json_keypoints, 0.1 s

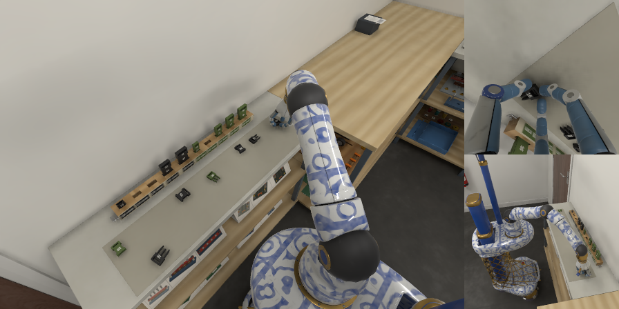R 519 -447 15, 20 -4 -98, -34 93 -11, 22, tips 0 -27 146, 3 2 144, -23 13 147. Base. Camera 101 283 793, 45 -45 -77, -73 -69 -2
{"arm": {"points": [494.5, -442.4, 132.3, 526.0, -467.0, 17.2, 511.6, -427.6, 12.6], "thumb": [0.0, -26.9, 146.4], "index": [3.5, 2.1, 144.2], "middle": [-22.8, 13.3, 146.7]}, "base": [0.0, 0.0, 0.000]}

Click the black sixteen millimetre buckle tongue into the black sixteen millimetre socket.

{"arm": {"points": [494.5, -442.2, 129.4, 526.0, -466.8, 14.3, 511.7, -427.5, 9.7], "thumb": [0.0, -27.3, 146.4], "index": [3.4, 2.0, 144.2], "middle": [-23.3, 13.6, 146.3]}}
